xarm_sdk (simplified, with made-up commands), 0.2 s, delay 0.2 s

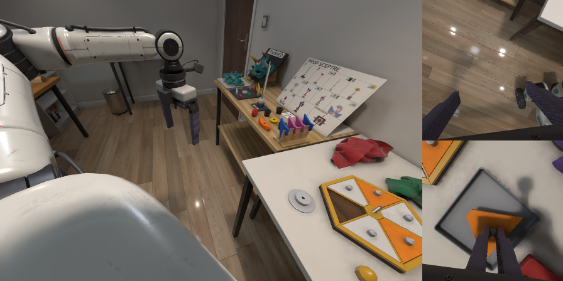R 409 -356 60, 0 0 -100, -2 -100 0, 15. L 377 419 152, 0 0 -100, 0 -100 0, 128. Base. Camera 133 58 469, 56 52 -64, 68 -74 0
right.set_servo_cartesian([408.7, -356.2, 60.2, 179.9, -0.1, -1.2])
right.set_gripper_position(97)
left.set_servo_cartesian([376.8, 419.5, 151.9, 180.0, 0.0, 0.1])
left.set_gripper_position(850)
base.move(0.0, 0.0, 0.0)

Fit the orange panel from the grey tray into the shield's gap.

right.set_servo_cartesian([437.6, -306.5, 110.9, 180.0, -0.2, -27.3])
right.set_gripper_position(1)
left.set_servo_cartesian([376.8, 419.7, 151.8, 180.0, 0.0, 0.1])
base.move(-0.1, 0.0, 0.0)
